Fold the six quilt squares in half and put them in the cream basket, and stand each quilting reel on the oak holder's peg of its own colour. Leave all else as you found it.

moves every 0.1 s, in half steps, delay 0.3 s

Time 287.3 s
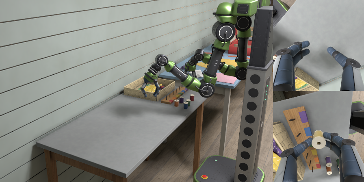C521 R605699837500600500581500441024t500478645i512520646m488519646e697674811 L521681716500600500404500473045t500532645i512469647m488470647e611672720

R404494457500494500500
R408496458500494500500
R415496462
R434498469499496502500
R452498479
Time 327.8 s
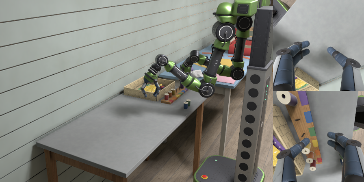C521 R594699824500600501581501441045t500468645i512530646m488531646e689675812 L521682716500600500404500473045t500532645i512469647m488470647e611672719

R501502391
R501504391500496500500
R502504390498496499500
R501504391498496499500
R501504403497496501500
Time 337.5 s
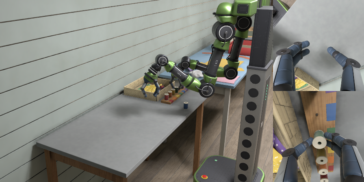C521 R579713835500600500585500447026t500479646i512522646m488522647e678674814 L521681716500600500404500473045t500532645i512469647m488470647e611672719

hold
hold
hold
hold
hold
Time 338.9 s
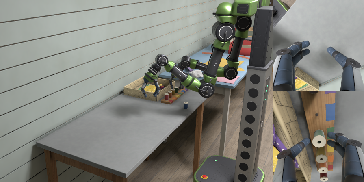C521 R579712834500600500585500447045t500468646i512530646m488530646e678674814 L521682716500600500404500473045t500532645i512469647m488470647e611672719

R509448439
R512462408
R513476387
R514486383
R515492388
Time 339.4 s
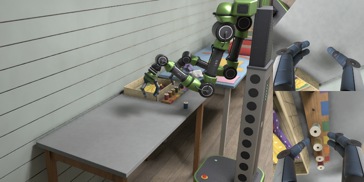C521 R580702829499600500585501447045t500468646i512530646m488530646e677674814 L521682716500600500404500473045t500532645i512469647m488470647e611672719

R516496394
R514500397
R514500397
R514502397
R514500397
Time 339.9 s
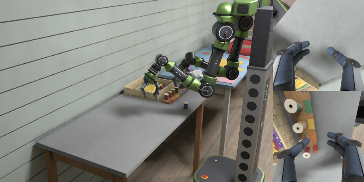C521 R582699805499600500585501447045t500468646i512531646m488530646e677674810 L521682716500600500404500473045t500532645i512469647m488470647e611672719

R514502397
R516502398
R516504398
R515504403
R514506416
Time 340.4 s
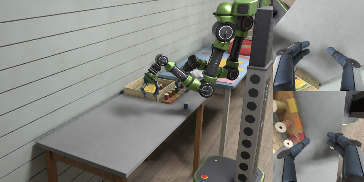C521 R585700786499600500585501447045t500468646i512531646m488530646e675673806 L521682716500600500404500473045t500532645i512469647m488470647e611672719

R511504435
R508502455
R506502473
R504500486
hold
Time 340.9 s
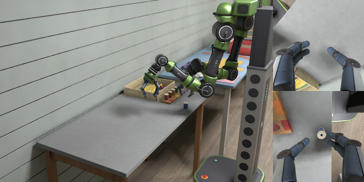C521 R587701766500600500585501447045t500468646i512531646m488530646e672672801 L521682716500600500404500473045t500532645i512469647m488470647e611672720

hold
hold
R503514499
R503530499
R503554499
R502568501
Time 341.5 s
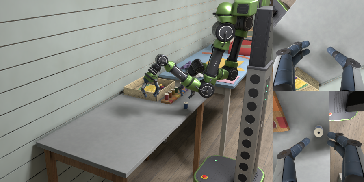C521 R588701763500600500585500447045t500468646i512531646m488530646e671672800 L521682716500600500404500473045t500532645i512469647m488470647e611672720

R502568501
R503560502
R504544500
R504530500
hold
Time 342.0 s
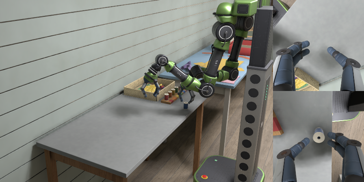C521 R588713763500600500585500447045t500468646i512531646m488530646e673672801 L521682716500600500404500473045t500532645i512469647m488470647e611672719

R502506501
hold
hold
hold
Rt500504500i500497501m500496501
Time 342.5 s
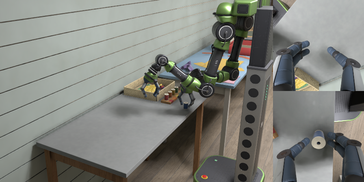C521 R588718763500600500585500447045t500468646i512531646m488530646e674673802 L521682716500600500404500473045t500532645i512469647m488470647e611672719

Rt500505500i500496501
Rt500505500i500495500m500495500
Rt500505500i500494500m500494500
Rt500505500i500494500m500494500
Rt500505500i500495500m500495500
Rt500505500i500495500m500494500
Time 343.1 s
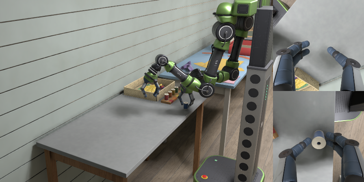C521 R588718763500600500585500447036t500473646i512527647m488526647e674673802 L521682716500600500404500473045t500532645i512469647m488470647e611672720

Rt500501500i500494500m500499500
Rt500501500i500499500m500498500
Rt500506498i500497498m500495498
Rt500510496i500495497m500492497
Rt500513495i500492497m500490496
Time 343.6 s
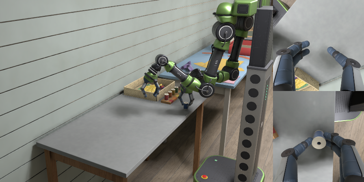C521 R588718763500600500585500447027t500477646i512520647m488521647e674673802 L521682716500600500404500473045t500532645i512469647m488470647e611672720

Rm500491497
Rt500510497m500490497
R503498499
hold
hold
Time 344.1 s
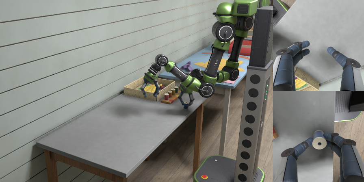C521 R588718763500600500585500447024t500479645i512520646m488521647e674673802 L521682716500600500404500473045t500532645i512469647m488470647e611672720

R502480501
R502460504
R501436513
R502426527
R502424552
R503432573
R504452586
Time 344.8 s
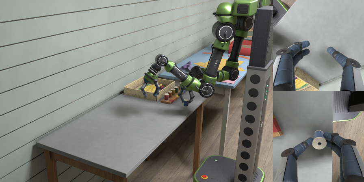C521 R588711764500600500585500447024t500479645i512520646m488521647e674673801 L521682716500600500404500473045t500532645i512469647m488470647e611672720

R503470588
R503484588
R501490587
R503492588
R504494590
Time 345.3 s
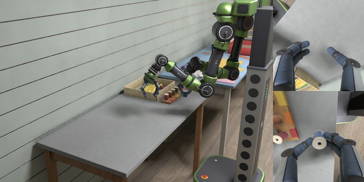C521 R588700779500600500585500447024t500479645i512520646m488521647e676673805 L521682716500600500404500473045t500532645i512469647m488470647e611672720

R504494590
R504494593
R503494595
R503494599
R501496601
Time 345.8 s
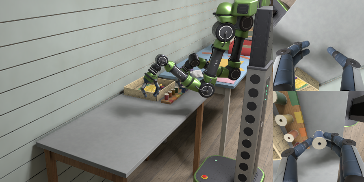C521 R587699798500600500585500447024t500479645i512520646m488521647e680674809 L521682716500600500404500473045t500532645i512469647m488470647e611672719

R503496602
R502496604
R503496606
R503496609
R503498609
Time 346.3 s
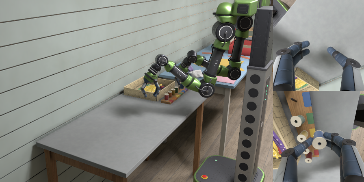C521 R587698818500600499585500447024t500479645i512520646m488521647e682674812 L521682716500600500404500473045t500532645i512469647m488470647e611672719

R503498599
R503498583
R503498562
R502498542
R502498523
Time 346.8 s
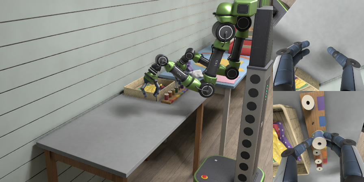C521 R587698840500600499585500447024t500479645i512520646m488521647e681674814 L521682716500600500404500473045t500532645i512469647m488470647e611672719

hold
hold
hold
R500508500
R500516500
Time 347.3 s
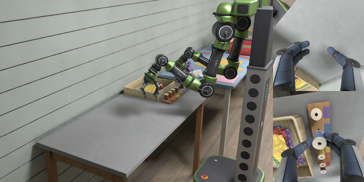C521 R587698847500600500585500447024t500479645i512520646m488521647e679674816 L521681716500600500404500473045t500532645i512469647m488470647e611672719

R500526500
R503530499
R503528499
R503522499
R503518499
R502518501
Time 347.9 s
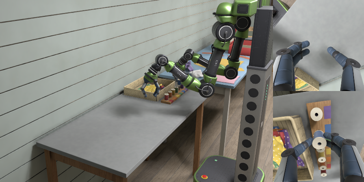C521 R587702847500600500585500447024t500479645i512520646m488521647e680674815 L521682716500600500404500473045t500532645i512469647m488470647e611672719

R503518499
R502518501
R503520499
R503524499
R503526499
